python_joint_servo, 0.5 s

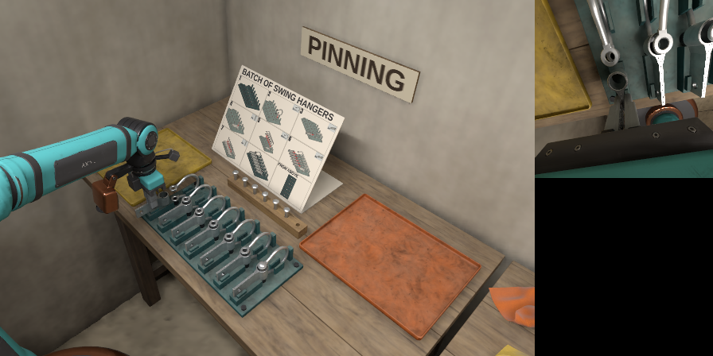R joints -34 -9 119 0 70 -156, 467 270 65, 0 0 -100, 17 -99 0, 4. Base. Camera 258 -609 900, 42 62 -66, 83 -56 0
arm.servo_j([-0.586, -0.151, 2.071, 0.001, 1.222, -2.728])
arm.gripper.move(0.004)
base.move(0.000, 0.000, 0.000)

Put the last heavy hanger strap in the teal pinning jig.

arm.servo_j([-0.563, -0.099, 2.029, -0.008, 1.212, -2.747])
arm.gripper.move(0.000)
